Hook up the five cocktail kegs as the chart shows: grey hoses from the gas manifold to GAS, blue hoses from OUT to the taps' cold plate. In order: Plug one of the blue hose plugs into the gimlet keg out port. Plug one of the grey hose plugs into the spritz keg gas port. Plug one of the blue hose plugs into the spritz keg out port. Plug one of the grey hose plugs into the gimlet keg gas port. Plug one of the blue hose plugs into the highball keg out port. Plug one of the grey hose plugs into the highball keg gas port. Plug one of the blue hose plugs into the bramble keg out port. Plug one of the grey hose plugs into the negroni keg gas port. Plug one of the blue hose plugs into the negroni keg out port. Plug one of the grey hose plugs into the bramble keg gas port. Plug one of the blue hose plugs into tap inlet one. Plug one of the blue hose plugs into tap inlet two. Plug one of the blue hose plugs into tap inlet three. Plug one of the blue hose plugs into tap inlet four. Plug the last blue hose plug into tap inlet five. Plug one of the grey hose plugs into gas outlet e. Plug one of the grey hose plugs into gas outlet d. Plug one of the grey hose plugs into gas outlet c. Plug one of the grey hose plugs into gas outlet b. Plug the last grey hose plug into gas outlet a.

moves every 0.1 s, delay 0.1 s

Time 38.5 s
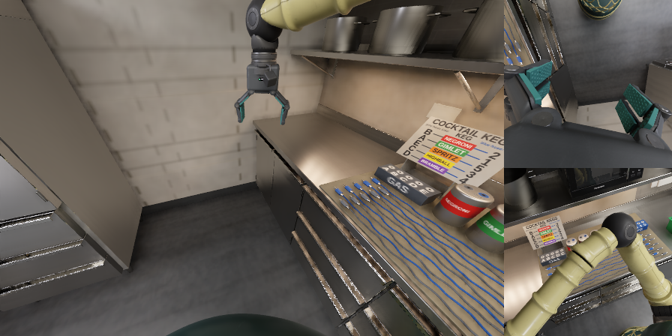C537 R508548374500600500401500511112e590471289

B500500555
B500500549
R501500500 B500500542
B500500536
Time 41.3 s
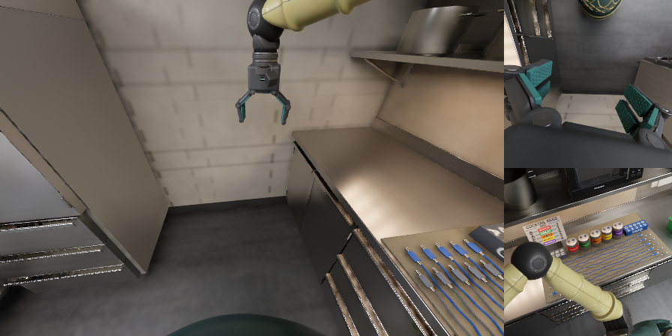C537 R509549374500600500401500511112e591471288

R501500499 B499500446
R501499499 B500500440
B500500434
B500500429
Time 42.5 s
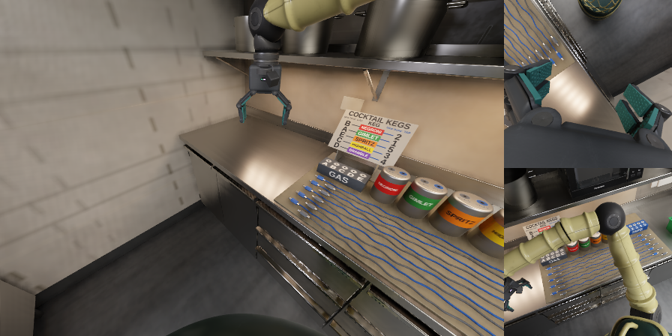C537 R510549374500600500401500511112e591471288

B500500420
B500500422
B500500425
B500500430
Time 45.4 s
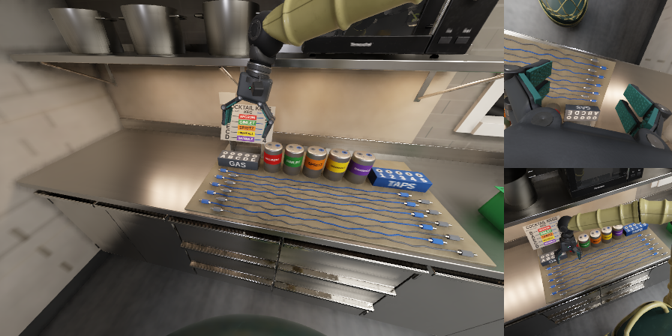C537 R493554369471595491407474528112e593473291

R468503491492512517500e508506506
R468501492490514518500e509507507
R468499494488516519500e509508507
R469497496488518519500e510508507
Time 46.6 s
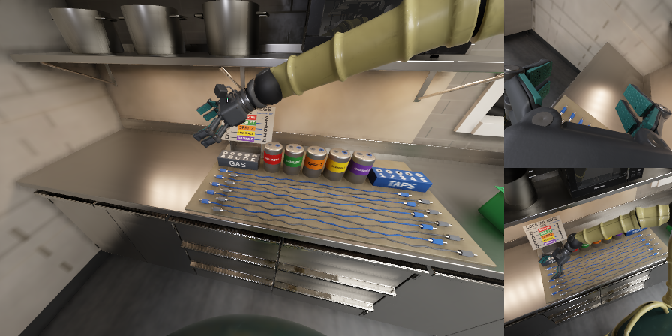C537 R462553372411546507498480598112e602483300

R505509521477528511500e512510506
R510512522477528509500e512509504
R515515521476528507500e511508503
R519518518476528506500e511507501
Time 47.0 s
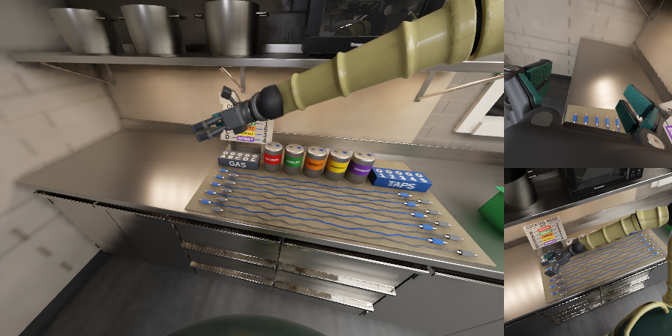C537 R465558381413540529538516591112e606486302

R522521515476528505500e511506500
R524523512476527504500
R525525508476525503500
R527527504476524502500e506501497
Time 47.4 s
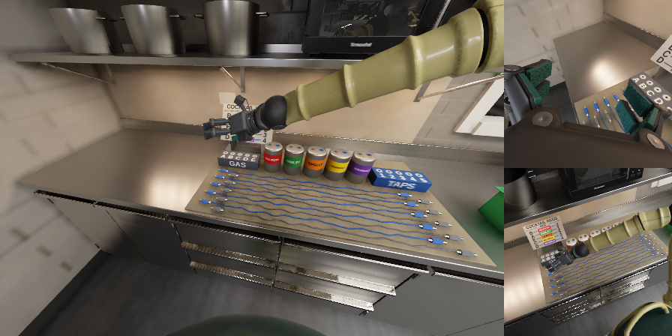C537 R476568387425549545566548558112e611489302

R526528499477522501500e504499496
R525528494477521500500e504500497
R524528491478520499500e504500497
R523528487479519499500
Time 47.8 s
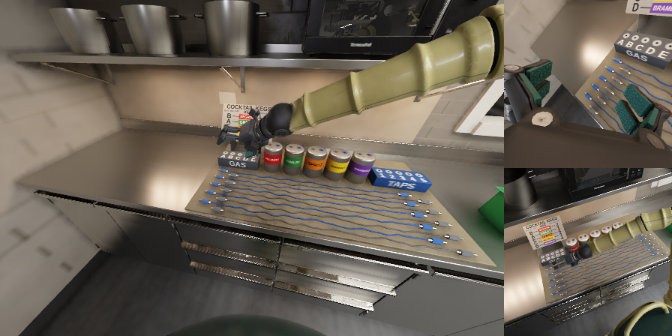C537 R487580385440564547577562515112e613489301

R521526485480517499500
R519523483481515499500
R517521482482513498500
R515519481483512498500e503501499
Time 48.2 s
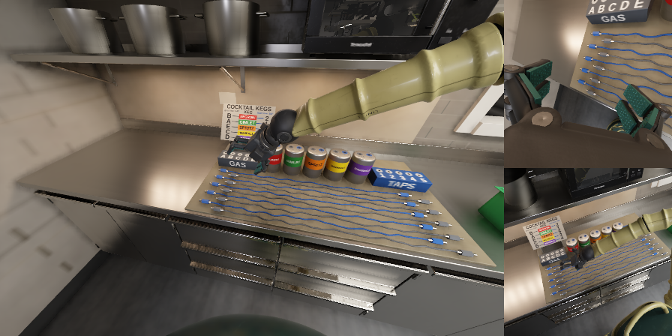C537 R496590378451577540577560480112e616491300

R513517481485511498500
R510513482487509498500
R509511485489507498500
R508509487490506498500
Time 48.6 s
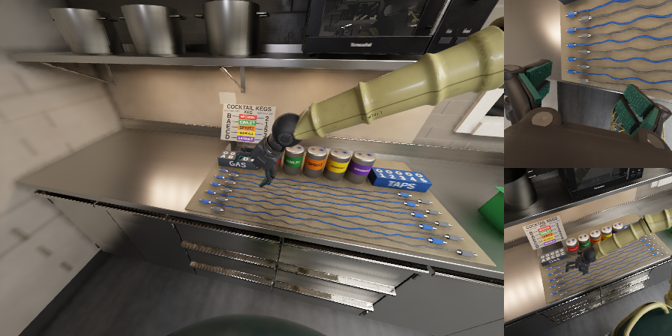C537 R501596370458585531574552458112e617491300

R506507489492505499500
R503505492494503499500
R502503495497502499500
hold
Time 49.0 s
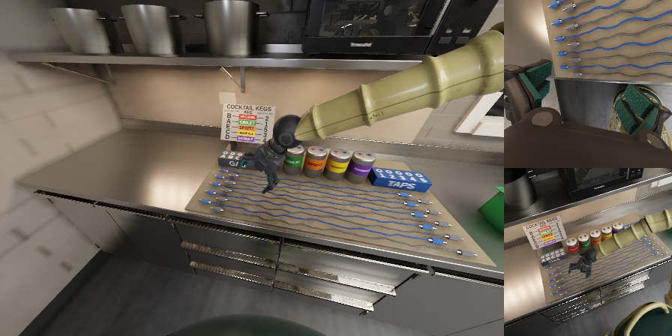C537 R503599367461588525572547449112e618492300

R500500499499500500500
hold
R500500500500500500500
R500500500500500500460
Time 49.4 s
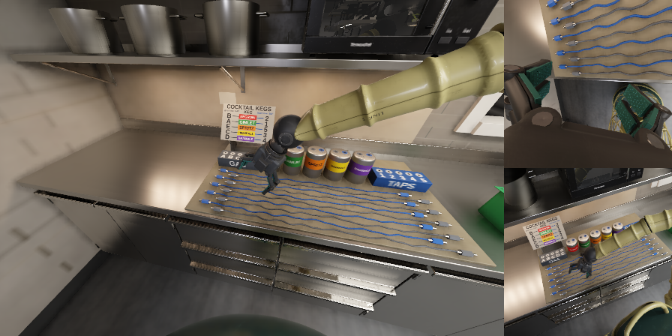C537 R503599366460589525572546448112e618492300

R497500505499502499460
R493500512497506499460
R487501522495510498466
R483502529494513497500
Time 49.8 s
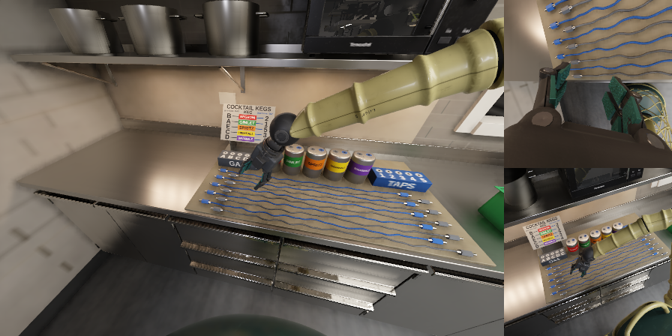C537 R500599372464590524568543441057e612491303

R481503534493515496500
R480504537493516496500
R479506539493517497500
R477508542492517497500
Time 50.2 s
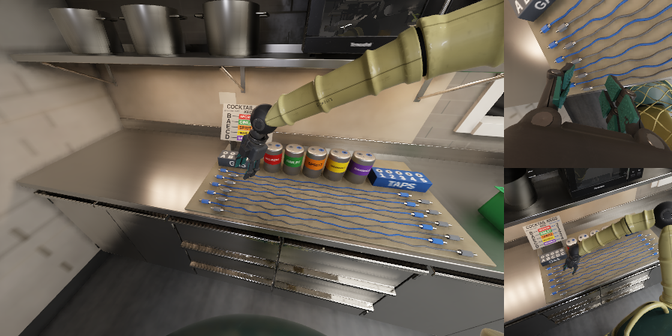C537 R492601387474594521554532422056e594491313

R475509543492516497500
R475511544493516497500
R476512543493517497500
R477513541493517497500
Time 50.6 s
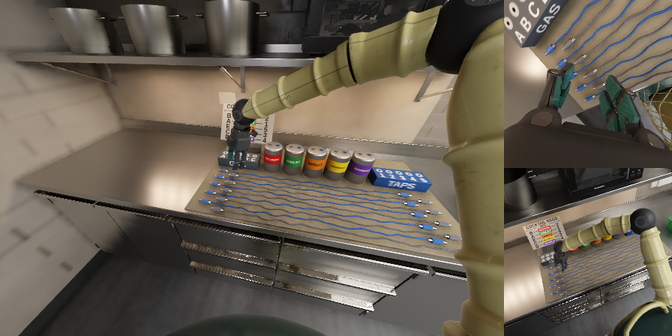C537 R481605405483598514534519408056e574499326

R478515540494517497500
R479517539495517497500
R480517537495517496500
R481518535495517496500e463539523
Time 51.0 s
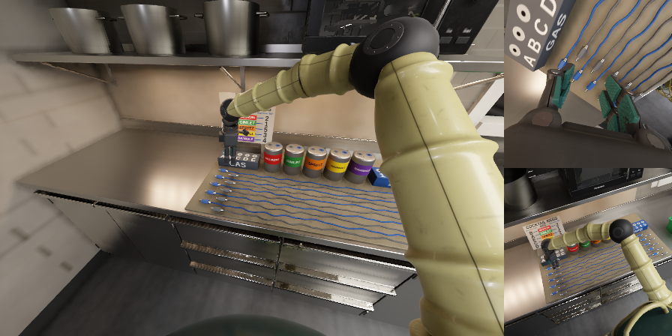C537 R472612422491599507510508401056e554512336

R482519531496516496500e471544523
R486521527497515496500e475543520
R490520522497512496500e474537515
R491519517498510497500e478533512
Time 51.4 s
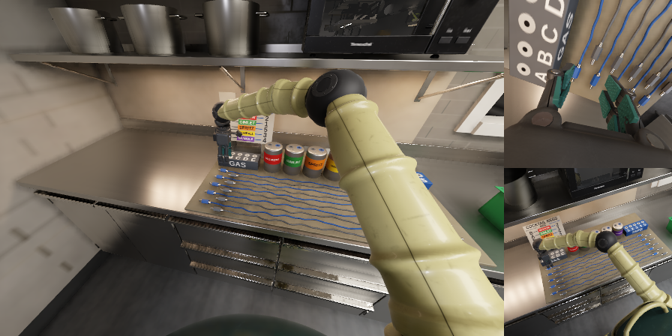C537 R465620434497600501489501401056e542530345

R494517511499508497500e487526508
R497515506500506498500e494519506
R500509503500503499500e499512504
R500504501
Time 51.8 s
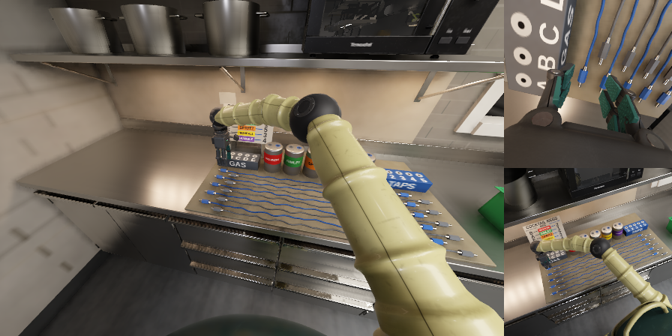C537 R463626437500600500480500402056e538539348

hold
hold
hold
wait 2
R502499500
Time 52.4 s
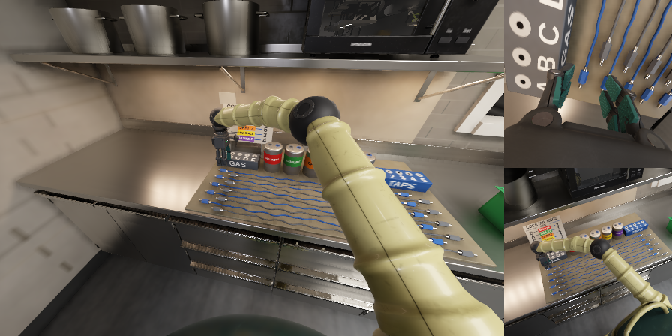C537 R463627437501600500480500402056e538540348

hold
hold
R499500500
R500500500
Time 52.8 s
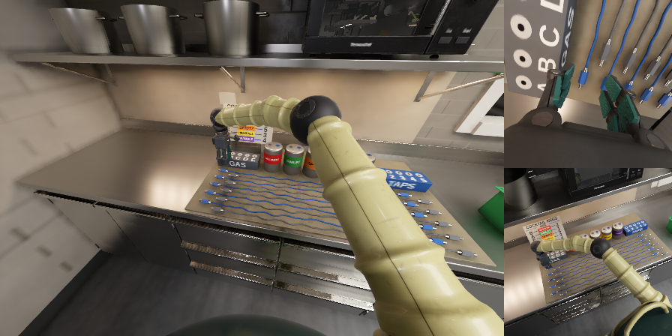C537 R464627437500600500480500402056e538540348

R499501500500500500473
R500507501
R500514502
R500520503
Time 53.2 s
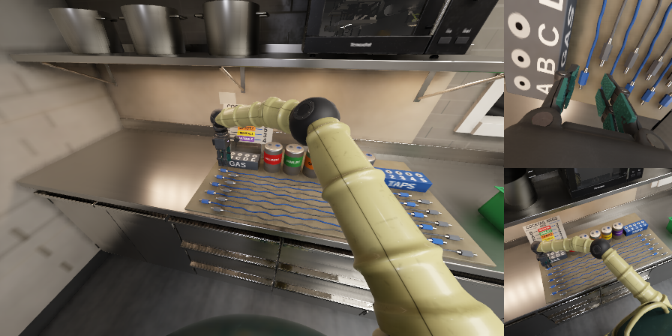C537 R464630438500600500480500402028e538542349

R500522503
R500523502
R500521501
R500517500
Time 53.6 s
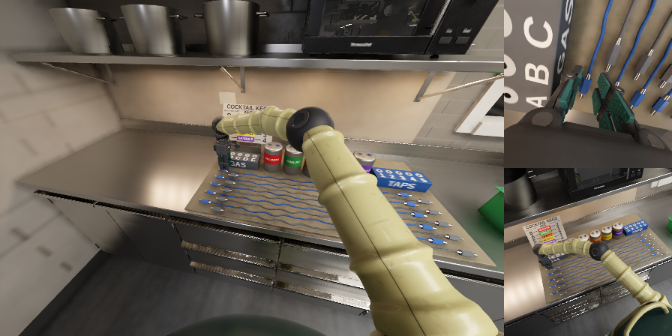C537 R464639439500600500480500402029e537548350

R500514499
R500510499
R500506500
R500503500
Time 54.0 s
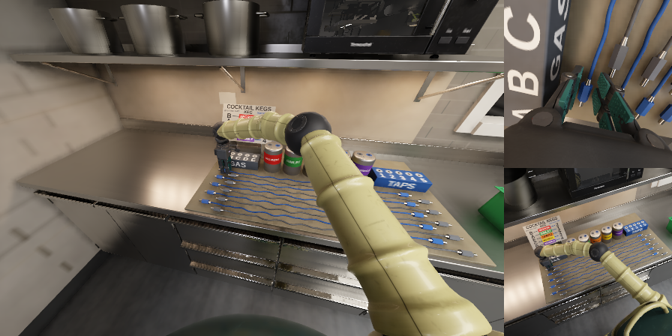C537 R464644439501600500480500402029e537550351

hold
R500500500500500500472
hold
hold
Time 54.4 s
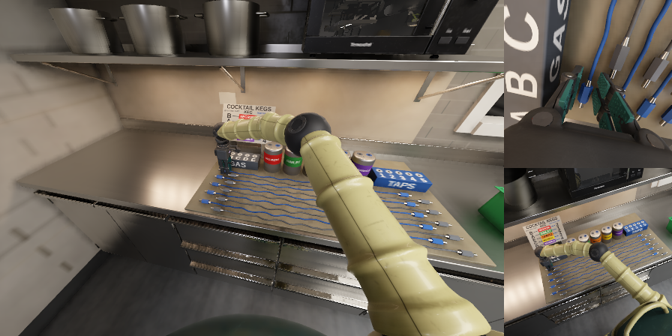C537 R464644439501600500480500402019e537550351

hold
hold
hold
R501486499500497498500
R503472498501495496500
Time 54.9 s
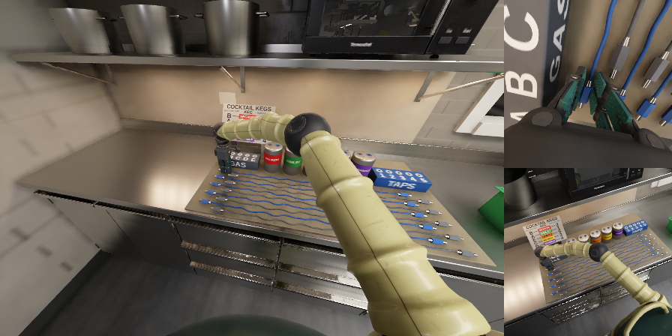C537 R464643439501600500482500402018e537549350

R509460495501491493500
R515456492501488490500
R520457491500486488500
R522463490500485488500
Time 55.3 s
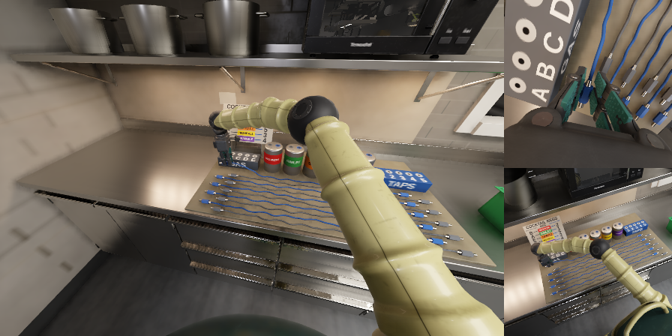C537 R469625436514599503498503400018e537536346

R522469490500484488500e501468487
R523472490500484487500
R523475489501485487500
R523478489501485488500
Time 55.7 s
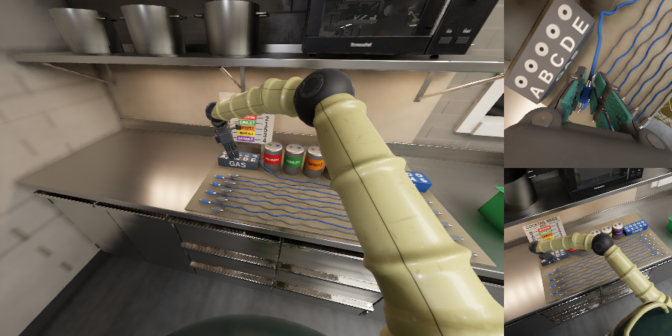C537 R479613432530595510522503403018e539522341

R523479490502484488500
R522480490502484488500
R521482489503485488500
R522483490503485488500
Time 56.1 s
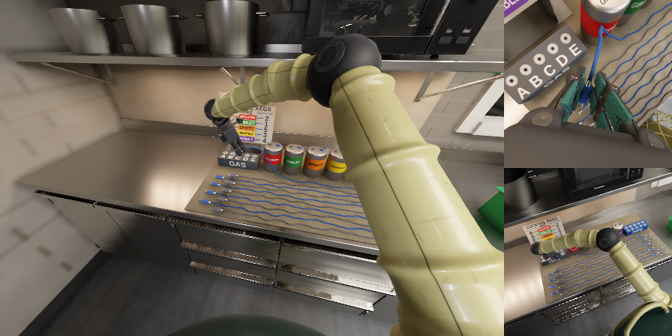C537 R489604427542588522545501411018e542510334

R523483490504485488500
R523483489505486489500
R522483489506486489500
R523484489507486489500
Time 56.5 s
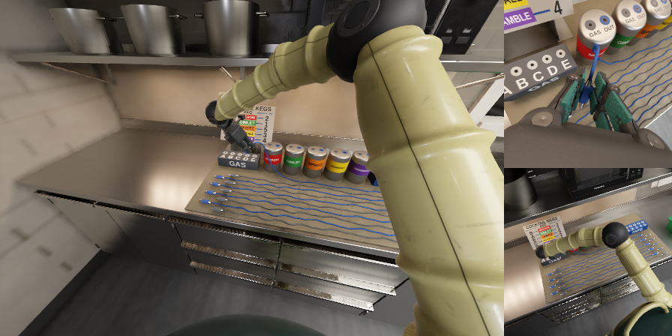C537 R499597423550578539563498423018e546497325

R524485489508487488500
R525485489510488488500
R525485490511489489500
R526486491512490489500
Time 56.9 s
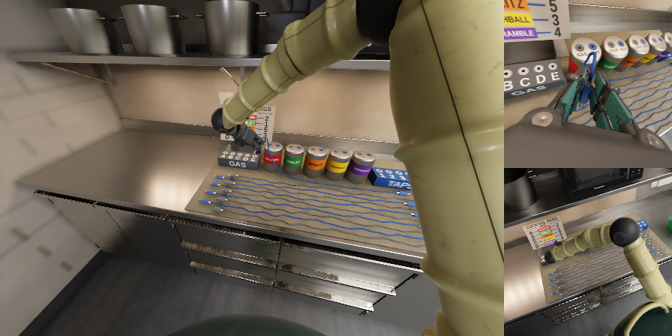C537 R510591419553562558576496435018e547485314

R528488492513491489500
R529489494514492490500
R531490497515494490500
R533492501516496490500
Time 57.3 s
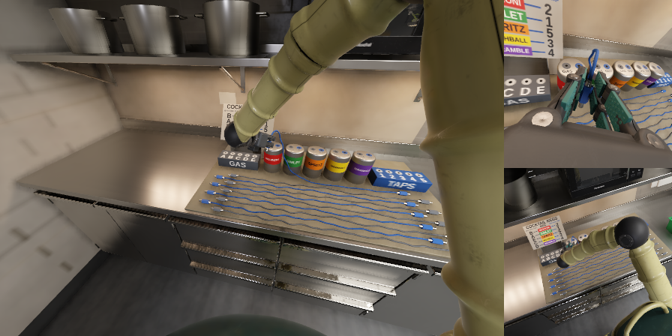C537 R523586417552540575583497444018e544478305

R537496509517498490500e505507510
R540499516517499490500e512515520
R545506525516500492500e506521525
R543509530514501493500e515527532
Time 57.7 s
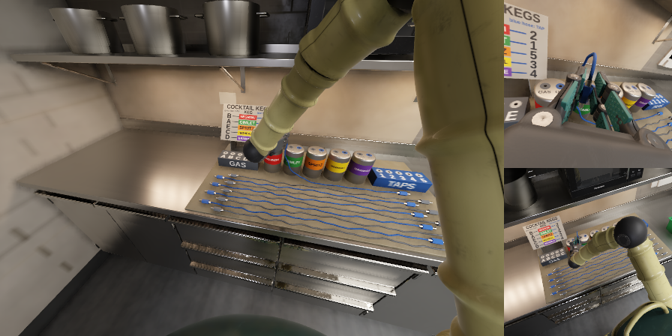C537 R540585423554513583584499446018e545483311

R537512532510502494500e528531535
R535516532507502496500
R530517528504501498500
R522514521502500499500
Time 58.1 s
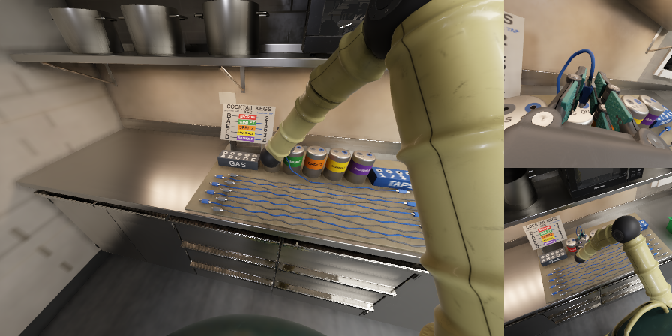C537 R554591436556501583583500444018e554495323

R515510514
R510508510501500500500
R505505506
R502502502
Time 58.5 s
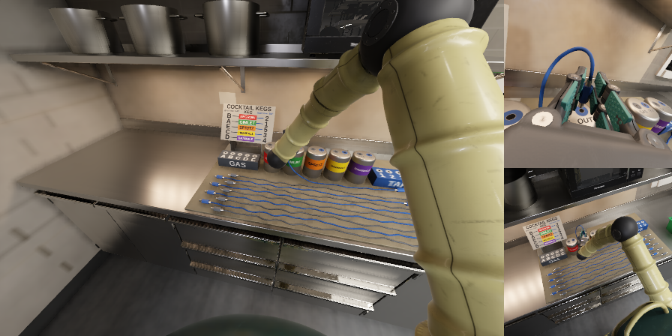C537 R559595441556500583583500444018e557500328

hold
R499499499
R499500500
hold
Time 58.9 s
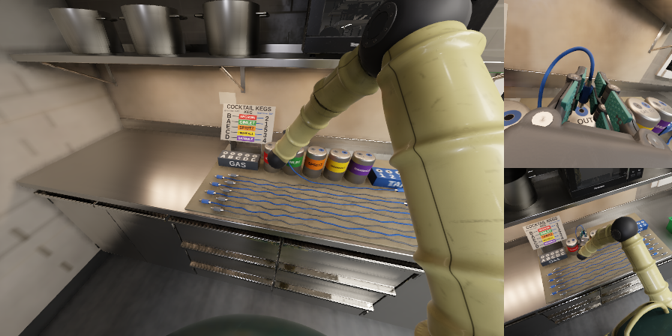C537 R559595442556500583583500444018e557500328

R499500500
hold
R499500500
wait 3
R503500500
